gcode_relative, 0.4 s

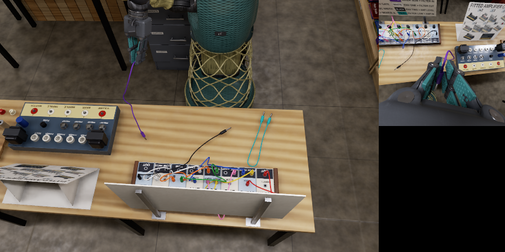R 682 -289 1329, 41 -15 -90, -34 -94 0, 12. Base. Camera 1381 20 2160, -46 -10 -88, -9 99 -7

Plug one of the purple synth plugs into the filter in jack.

G91 G1 X-0.3 Y-0.2 Z-1.4 A0.0 B0.0 C0.0 S0.0
